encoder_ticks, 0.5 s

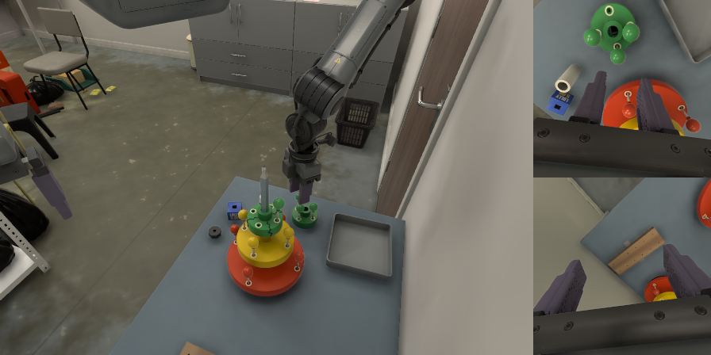R joints -28 129 11 126 -52 15 144, 376 -380 1149, 0 0 -100, 0 100 0, 94. L joints 79 23 -124 102 -54 -17 64, 363 122 888, 0 0 -100, 97 -23 0, 38. Torso joints 574. Base. Camera 744 -276 1429, -59 45 -67, 61 79 -1
1729,3515,2169,3479,1456,2216,3691,94,2951,2310,635,3213,1435,1852,2771,38,574,0,0,2048

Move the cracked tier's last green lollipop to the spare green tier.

1729,3515,2169,3478,1457,2216,3691,94,3000,2274,606,3223,1446,1887,2570,38,574,0,0,2048
